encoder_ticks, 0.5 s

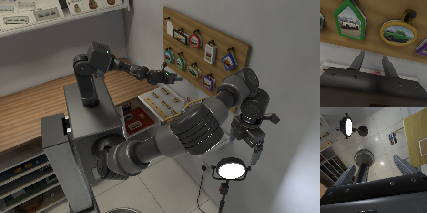R joints -32 147 42 90 -84 45 129, 503 -380 518, 0 0 -100, 0 -100 0, 110. L joints 62 69 -82 109 1 -51 90, 655 466 283, 92 20 -34, 21 -98 0, 52. Torso joints 886. Base. Camera 29 -828 1209, 27 72 -63, 93 -37 -3
1685,3717,2527,3071,1096,2563,3512,110,2753,2828,1113,3287,2061,1463,3075,52,886,0,0,2048

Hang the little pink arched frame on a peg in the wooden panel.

1686,3716,2529,3074,1096,2562,3515,110,2657,2676,1008,3156,2364,1468,2915,52,887,0,0,2048
